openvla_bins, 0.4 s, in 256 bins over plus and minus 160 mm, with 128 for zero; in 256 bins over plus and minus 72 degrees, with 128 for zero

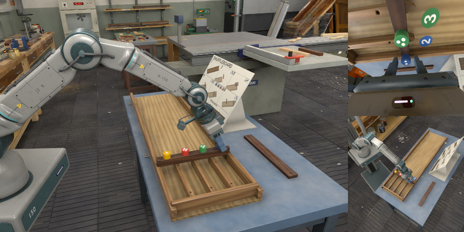R 165 101 928, 45 76 46, -23 -40 89, 44. Base. Camera 1419, -3 -91 -42

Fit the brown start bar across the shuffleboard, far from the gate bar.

107 108 113 128 128 128 102 128 128 128
